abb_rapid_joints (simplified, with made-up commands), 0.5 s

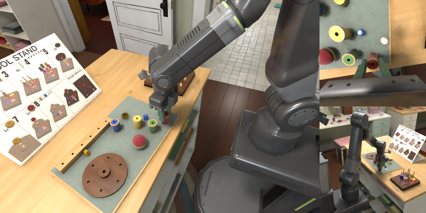R joints -26 27 105 0 49 34, 423 102 51, 0 0 -100, -13 -99 0, 32. Torso joints 417. Base. Camera 226 498 541, 34 -62 -71, -90 -42 -6
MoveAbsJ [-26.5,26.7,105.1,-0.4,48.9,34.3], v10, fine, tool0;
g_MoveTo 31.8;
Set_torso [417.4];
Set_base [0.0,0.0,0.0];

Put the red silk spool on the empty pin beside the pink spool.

MoveAbsJ [-18.3,21.7,100.0,-0.5,59.1,31.5], v200, fine, tool0;
g_MoveTo 21.8;
Set_base [-0.1,0.0,0.0];
